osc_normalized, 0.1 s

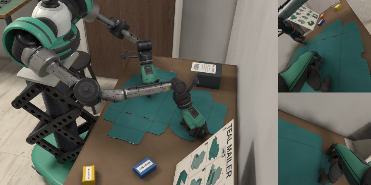R 694 -224 1, -12 5 -99, 86 -49 -13, 32, tips 16 16 107, 16 82 108, 6 44 74, -10 40 66, -21 39 59. L 462 -13 1, 0 0 -100, -45 89 0, 32, tips 15 -14 108, 16 -79 109, 6 -43 74, -10 -41 66, -21 -39 60. Base. Camera 685 -1053 861, -19 76 -63, 97 23 -2

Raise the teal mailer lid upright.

[-0.006, 0.000, 0.019, 0.037, 0.061, 0.000, 0.42, 0.000, 0.000, 0.000, -0.001, -0.006, 0.001, 0.000, 0.000, 0.000, 0.000, 0.000, 0.000, 0.000, 0.000, 0.000, 0.000, 0.000, 0.000, 0.000, 0.000, 0.000, 0.32, 0.000, 0.000, 0.000, 0.000, 0.000, 0.000, 0.000, 0.000, 0.000, 0.000, 0.000, 0.000, 0.000, 0.000, 0.000, 0.000, 0.000, 0.000]
